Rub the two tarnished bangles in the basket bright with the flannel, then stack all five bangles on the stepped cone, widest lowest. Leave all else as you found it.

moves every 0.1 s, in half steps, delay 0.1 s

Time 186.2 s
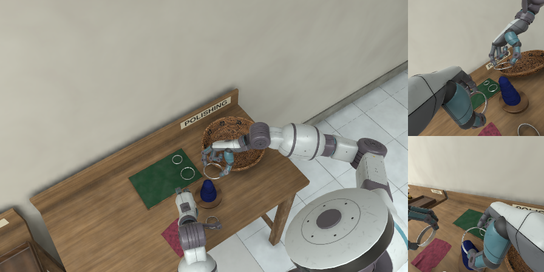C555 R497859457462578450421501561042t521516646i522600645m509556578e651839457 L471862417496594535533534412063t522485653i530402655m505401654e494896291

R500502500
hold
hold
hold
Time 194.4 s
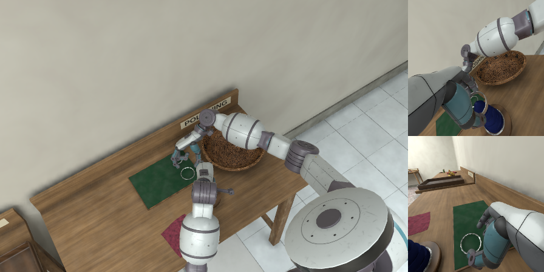C555 R465895481502582443400500498041t522516647i522600649m509554593e585842458 L491868446500599517512517402063t522485653i530402655m505401654e478886322

R502524486 L498568499
R501516496 L500556500
L500542500
L501524496
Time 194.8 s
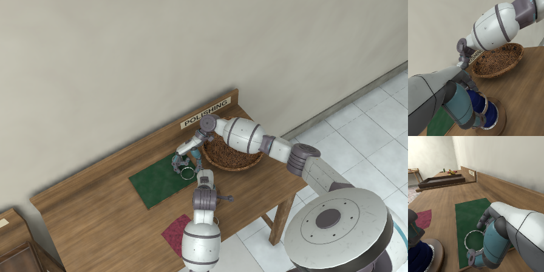C555 R466899478501582442400500498041t522516647i522600649m509554593e588845457 L490881446501599517512517402063t522485653i530402655m505401654e481889314

L502516492
hold
hold
hold
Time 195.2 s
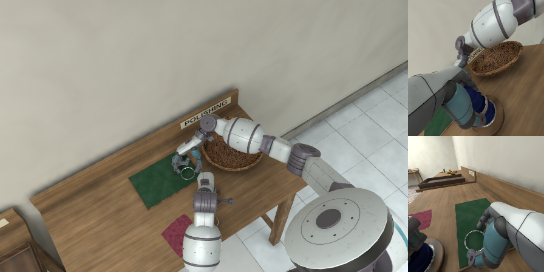C555 R466899478501582442400500498041t522516647i522600649m509554593e588845457 L491884445500599517512517402063t522484653i530402655m505401654e482890312

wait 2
R498504499 L501506498
R497508497 L500510500
R497510497 L499512504
R499510498 L500508508
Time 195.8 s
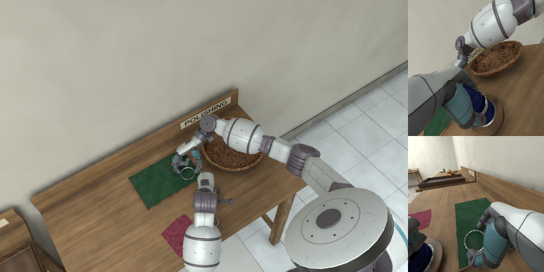C555 R466900478501582442400500498041t522516647i522600649m509554593e587846456 L491885446500599517512517402063t522484653i530402655m505401654e482890311

R500516494t499500500 L500504508
R501522490t499502497i500499497 L498504508
R501524488t500505491i502496492 L498508508494500498500
Rt500508487i503492488 L498510508486500496500
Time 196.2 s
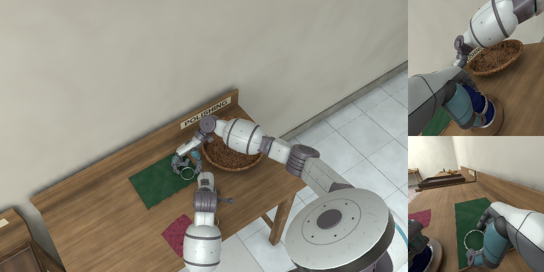C555 R465900478501582443400500498040t524516646i522600647m509554593e587846456 L490887447500599516512516402063t522485653i530402655m505401654e482890313

Rt500510489i503490490 L497510510480500497500
Rt499502500i500498500m500500499 L500510508478500498500
Rt498503502i500494502m500500496 L501506504486500498500
L499502502
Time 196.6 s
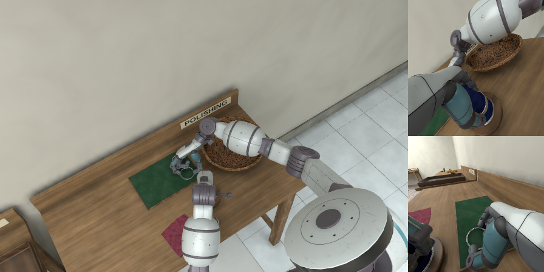C555 R465903477501582442400500498034t525522637i524597638m509554593e587847456 L490889447502600504512504401063t522485653i530402655m505401654e481888319

Rt498504500i500493499m500500496
Rt498505499m500500496
Rm500500496
hold
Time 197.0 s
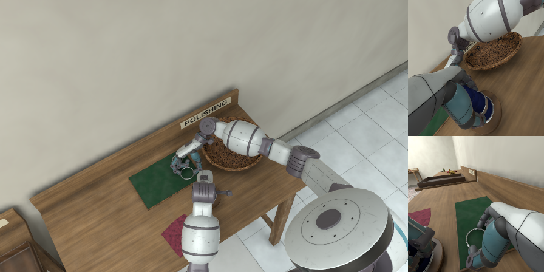C555 R465902477501582442400500498034t525521639i524596640m509554588e587847456 L490889447503600502512502401063t522485653i530402655m505401654e481888320

Rt499505499m500500496
hold
Rm500500496
hold
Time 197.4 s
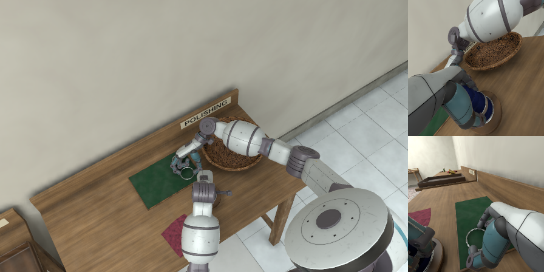C555 R465902477501582442400500498034t525521639i524596640m509554583e587847456 L490889447503600502512502401063t522485653i530402655m505401654e481888320

Rm500500497
hold
Rm500501498 L499500502
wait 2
L499506502
L499512502
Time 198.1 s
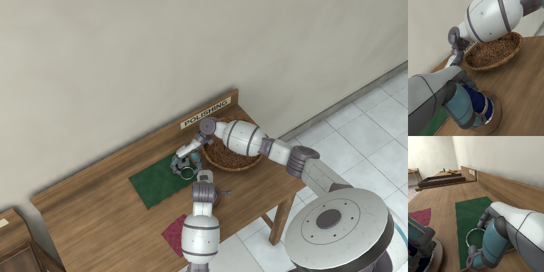C555 R465902477501582442400500498034t525521638i524596640m509555579e587847456 L490889447503600502512502401063t522485653i530402655m505401654e481888320

L500514500
L500510500t502468495i499520497m501512498
Lt501489499i500507499m500504499
Lt500501500i500499500m500499500
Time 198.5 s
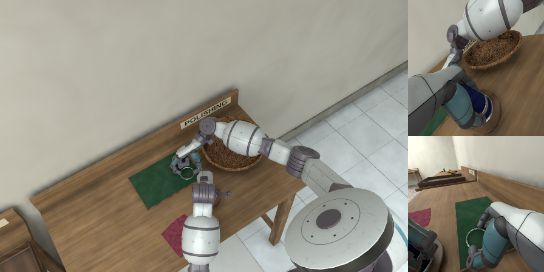C555 R465902477501582442400500498034t525521638i524596640m509555579e587847456 L490891447503600502512502401063t522485653i530402655m505401655e481888319

hold
Li500499500m500499500
Lt500500499m500499500
Lt500502500i500497500m500497500
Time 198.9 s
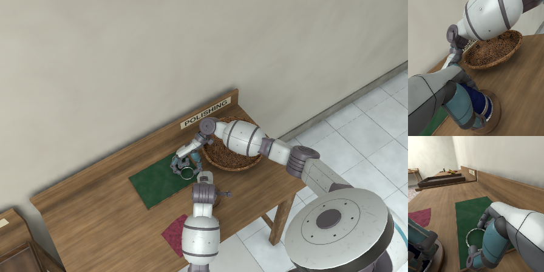C555 R465902477501582442400500498034t525521638i524596640m509555579e587847456 L490891447503600502512502401067t522487653i530400655m505400655e481888319

Lt500506500i500493500m500493500
Lt500507500i500491500m500492500
Lt500503500i499495500m500495500
Lm501499500
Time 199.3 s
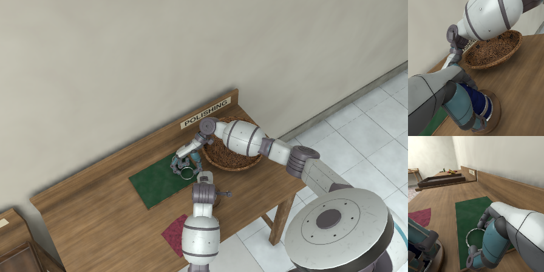C555 R465902477501582442400500498034t525521638i524596640m509555579e587847456 L490891447503600502512502401078t522492653i530394655m505393655e481888319

Lt500498500
R502506501 Li500501500
R502498501
R502488501
R502480501
R500476500 L500496500
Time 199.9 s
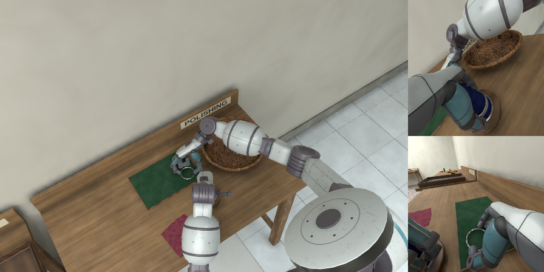C555 R465901477501582442400500498034t524521639i523596640m509555579e588847456 L490892448503600502512502401079t522492653i530393655m506392655e481888319

R501472498 L500478500
R500464500 L500454500
R504450499e519482515 L500426500
R510438494500504500500e534482520 L501408498e457464542
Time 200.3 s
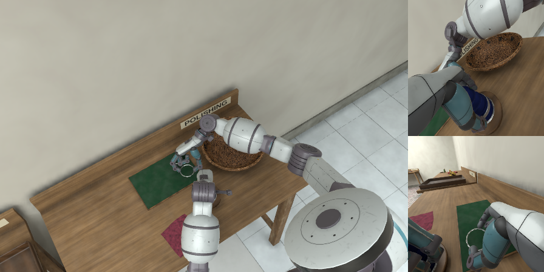C555 R465895477501582443400500498034t524521639i523596640m509555579e589845457 L490886448503600502512502401079t522492653i530393655m506392655e480887321

R525432486498516499500e568492516 L500398494500504500500e434450536
R542436476496524501500e600500513 L496404484501510498500t500497500i500502500m500502500e441456526
R555444465496530501500 L492438467503520495500t500494500i500505500m500505500
R560448462495534503500 L492470452508530492500
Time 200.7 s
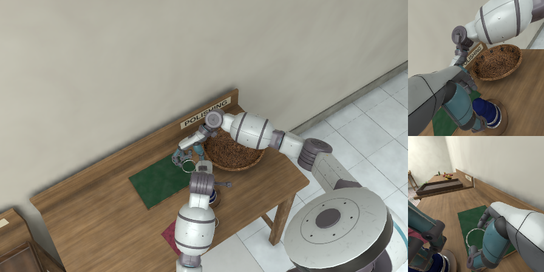C555 R470881474496582442400500508034t524521639i523596640m509555579e602843461 L490866446503600503509503400078t522491653i530393655m506392655e470879329

R560450460495536503500 L488498445508534492500i500504500m500505500
R558456460495536503500 L486516444508534492500t500491500i500505500m500503499
R558462460494534500500 L485532446509534490500t500499500i500501500m500501500
R558466460494534500500 L485542446509536490500t500494500i500504500m500503500
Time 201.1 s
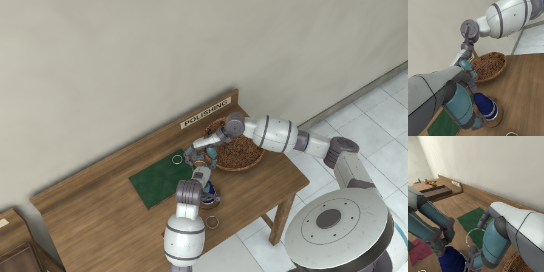C555 R482871466479580444406499534034t524521639i523596640m509555579e628842461 L488864436509599508486509401066t522485653i530399655m506398655e464879316

R556466461495532503500 L485550446508536492500t500503500i500499500m499500500
R549470464495528503500 L485556446508534492500
R538480473496522501500 L487560449508532492500m500499500
R526488482496516499500e536486495 L488558453506530491500e508506438
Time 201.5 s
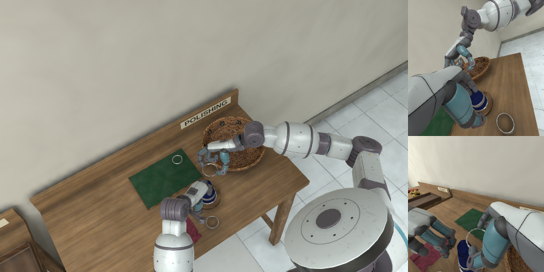C555 R493863458465578448417499555034t524521639i523596640m509555579e648838458 L486873424517598512462518409064t522483653i530400655m506399654e462881298

L491548464506524493500
R502500499 L492534477503516495500
L497518489
hold
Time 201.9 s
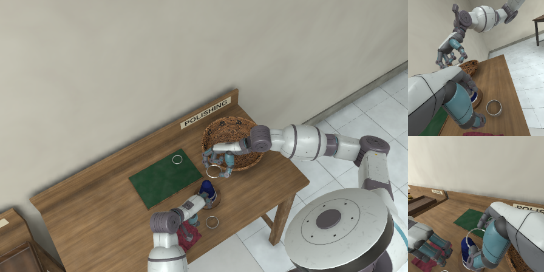C555 R496862455462578450421500561034t524521639i523596640m509555579e653836458 L484884416525596513447525419066t522485653i530399655m506399654e464882287

hold
hold
hold
R487506486 L510512501496500507500
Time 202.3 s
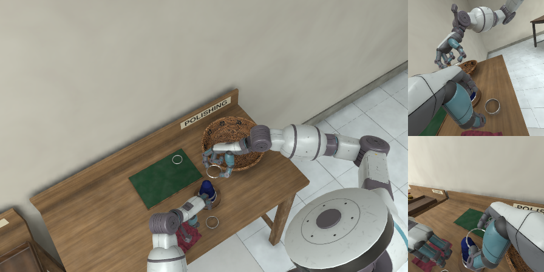C555 R497862455462578450421500561034t524521639i523596640m509555579e653836458 L484884416525596513447524419066t522485653i530399655m506399654e464882288

R473514470 L525524500494500515500
R463528459 L537536500490498522500
R465540460 L543544501487498525500
R478556473501502502500 L541544501489498524500
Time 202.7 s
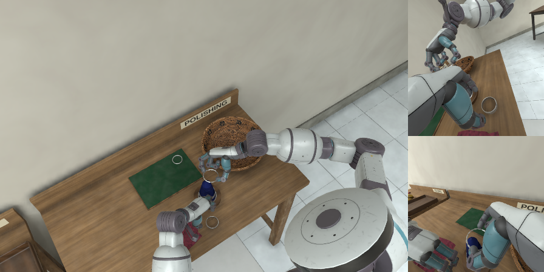C555 R492865450462578450421500561034t524521639i523596640m509555579e648840457 L488889416515598508446515417066t522485653i530399655m506399654e464882289

R492566492 L533540501493498519500
R500560500499500502500 L521534499495500511500
R500544500497500503500 L510530501497500505500
R501528502487500509500 L502528501
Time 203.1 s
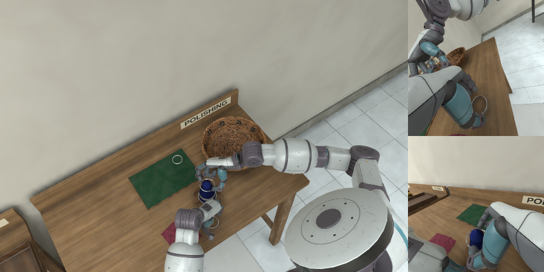C555 R489877447461577450421499561034t524521639i523596640m509555579e646847453 L495897416501600502445502416066t522485653i530399655m506399654e466883291

R505518505480500513500 L500526500
R506508508487500511500e518496496 L500516500
hold
L501512498t499500500
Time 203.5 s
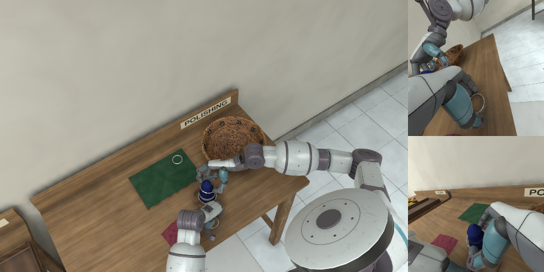C555 R489881447456569443421500561034t524521639i523596640m509555579e649848451 L495901416500600501445501416066t522485653i530399655m506399654e467884290

hold
Lt500500501
hold
Li501499500
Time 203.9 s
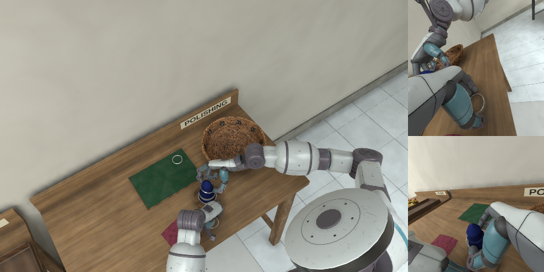C555 R489881447455569443421499561034t524521639i523596640m509555579e649848452 L495901416500600501446501416066t521485653i529399655m506399654e467884291

hold
hold
Lt500501500
hold
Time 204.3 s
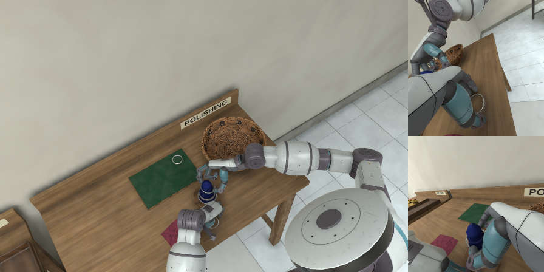C555 R489881447455569443421499561034t524521639i523596640m509555579e649848452 L495901416500600500445500416066t521485653i530399654m506399654e467884291

R499498504
hold
hold
hold
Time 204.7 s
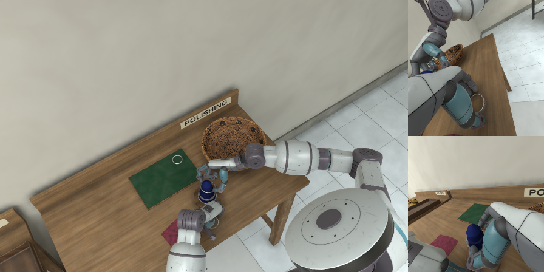C555 R489881447455569443421499561034t524521639i523595640m509555579e649848452 L495901416500600500445500416066t521485653i530399654m506399654e467884291

R498508501 L500506500t500497500i500503500m500503500
R496514501 L500502500t500493500i500507500m500507500
R493512496 Lt500490500i500511500m500510500
R492506492 Lt500488500i500512500m500511500
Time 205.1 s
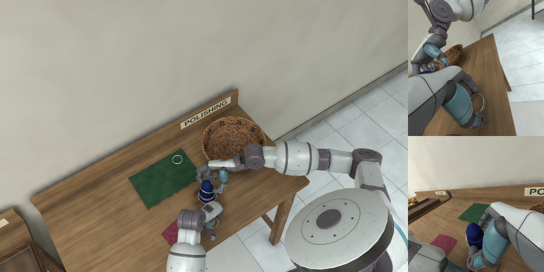C555 R489883447456569443421499561034t524521639i523595640m509555579e649849451 L495901416500600500445500416060t521483653i530403654m506403654e467884291

R494504492 L500502500t500489500i500511500m500511500
R495504497 Lt500501500i500499500m500501500
R499504498t502505499m500501499 Lt501487498i500507499m500502499
R501504496503500497500 Lt503472494i499515496m500506497
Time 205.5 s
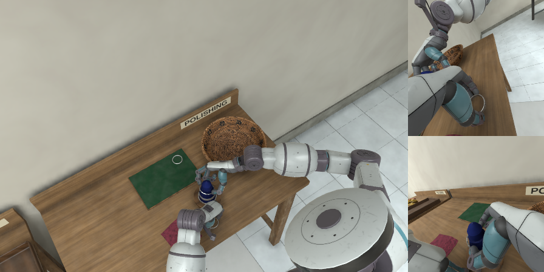C555 R488884446455569443421499561034t523521639i523595640m509555579e648850451 L495901416500600501445501416049t521480654i530410655m506410655e467884291

R499506496508500492500 Lt504461489i499524493m500512496
R497506497513500489500
R498508499521500485500 Lt503462489i500526493m501514496
R500508500524500482500
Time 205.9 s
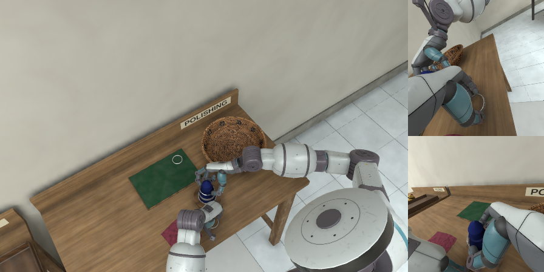C555 R488885446460575448421500561034t525521639i523595640m509556578e646850452 L495901416500600501445501416047t521477653i530410654m505410654e467884290

R500506500516500486500
Lm500514496
R501502498502500499500
hold
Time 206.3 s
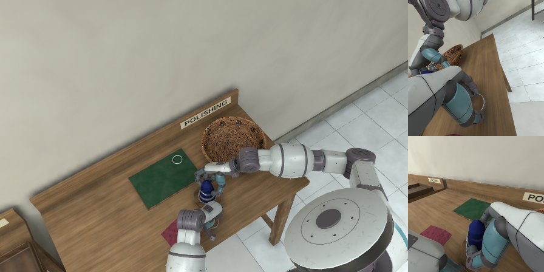C555 R488886447466583456421500561034t526521639i524594640m509556578e644850453 L495901416500600501445501416046t521477653i531411654m506410654e467884290

hold
R501506498 L500492500
R502510499 L500478500
R502514499 L498460499e494498513
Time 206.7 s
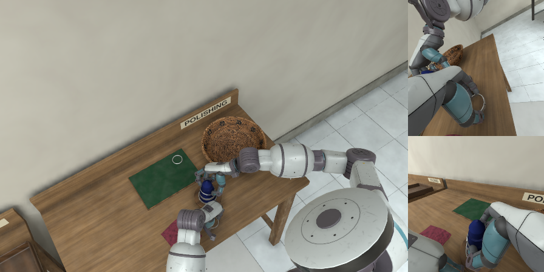C555 R488886447465583456421500561034t526521639i524594640m509556577e644850453 L495900416501600501445501416046t521477653i531411654m506410654e467884291

R502516499t498504500i500497499 L498448501
R502514499t499501500i500499500 L490436508502494499500
R501512498t499500501i499500501 L475426514504488499500
R499510498t499499501i500501502 L458426524507480498500
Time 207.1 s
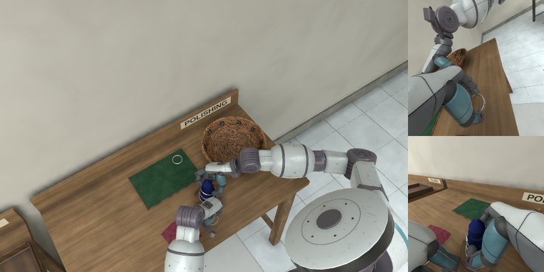C555 R489887447465583456421499561035t527521639i524594639m509556577e644850452 L494890416501600502447502415046t521477653i531411654m506410654e465882294

R499506498t498500501i499502503 L449426534509472498500
R499502498t497499503i499502504 L452432539509468498500
R501496498t496496507i498503507 L460436541509466498500e506498539
R501478498t496496508i498503508m500500499 L475446545511466499500e518506542
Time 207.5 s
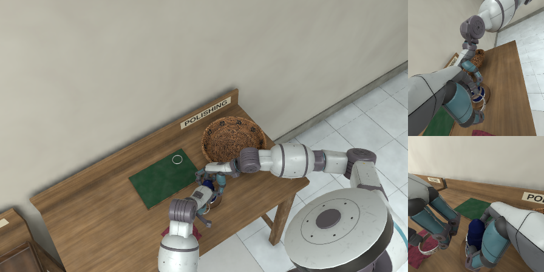C555 R489887447466583456421500561037t526520640i523597642m509556578e644850453 L485874423501600508464508407046t521477653i531411654m506410654e461880301

R503458503t497497506 L491454549511466499500
R517442523t500500502m500499502 L505466551511466499500
R527438545t500502497i500499497m500498516 L515470554511466499500
R513452566501500498500t501505491i502496492e508458525 L522476556511468499500
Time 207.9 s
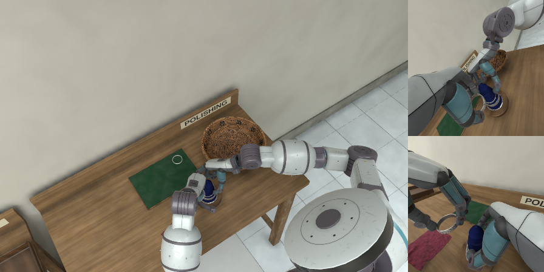C555 R490879449466583456421500561042t523516648i521600650m509556578e645846455 L482864433501599515488515402046t521477653i531411654m506410654e466882311

R489474580503502497500t500504492i502496492e479472523 L527482553510472501500
R461498583503504497500t499501499i500499500m500501503e451492520 L522492541506478500500
R444514578505504497500t500504499i500497500m500500498e436504516 L516494527504484499500
R438528575505504495500t500500499i500499498m499500500 L507500512t505462489i498525493
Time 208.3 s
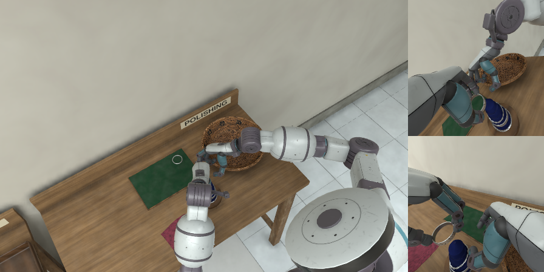C555 R489872465466584458422500562035t523520640i523596643m509554593e642840459 L486859444498598521509521403046t521477653i531411654m506410654e474884321

R439528573505504495500i500500496m500500501 L503498503
R441530573507504496500i500501497 L500500500502500501500
R441534573507504496500i500501499
R441538573507506496500
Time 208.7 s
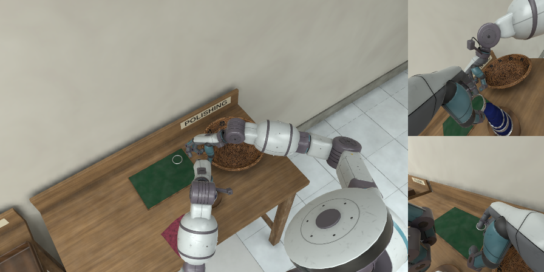C555 R476878481469587461423501564034t523521639i523596641m508554593e626842462 L487859446498598522512522403046t522477653i529411654m505411654e476885323

R441540571507506496500
R444540568507504496500e425496501
R450536563507504496500e429492502
R462528550
